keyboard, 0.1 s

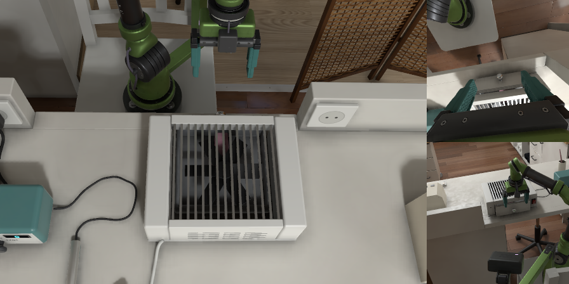R 56 716 516, 0 98 -20, 100 0 2, 94. Camera 842, 5 89 44, 100 -5 0

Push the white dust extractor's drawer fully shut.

esc
